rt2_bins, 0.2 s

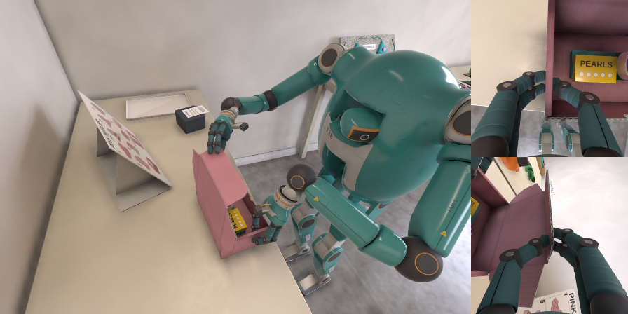R 544 -88 238, 55 83 -9, 19 -2 98, 0, tips 0 -7 144, 12 8 147, -12 5 146. L 487 114 57, 43 -2 -90, 0 -100 2, 3, tips 0 9 145, 12 -11 146, -12 -11 146. Base. Camera 721 433 699, -32 -68 -66, -92 39 4

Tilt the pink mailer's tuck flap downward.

0 126 128 123 128 98 128 255 128 128 129 128 128 128 128 127 128 128 128 128 128 128 128 255 128 128 128 128 128 128 128 128 128 128 128 128
